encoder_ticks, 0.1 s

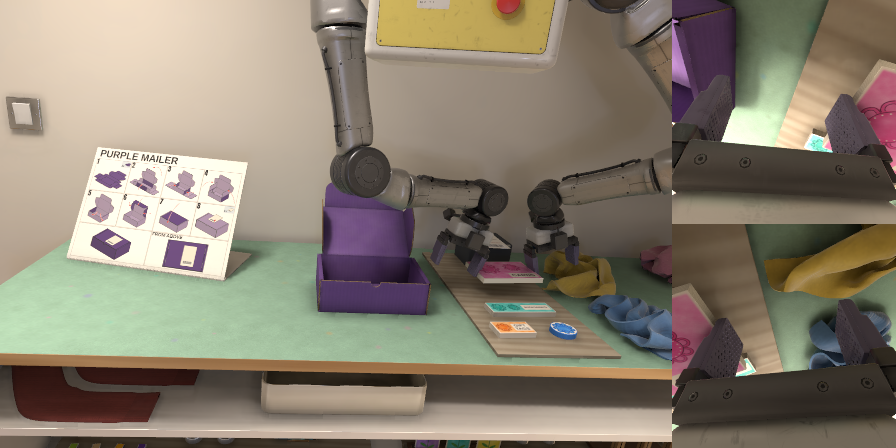R joints 13 48 -70 105 17 -78 44, 280 -297 84, 10 -28 -96, 36 -88 29, 92. L joints -6 -8 -55 82 -13 -102 77, 182 -61 80, -10 27 -96, 36 -89 -29, 93. Torso joints 753. Base. Camera -879 -10 466, 93 22 -29, 25 -97 7
2200,2594,1247,3245,2245,1165,2547,92,1984,1962,1424,2985,1902,891,2929,93,753,0,0,2048

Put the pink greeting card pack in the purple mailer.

2211,2624,1255,3324,2270,1116,2551,94,1979,1964,1415,3064,1898,822,2919,94,752,0,0,2048
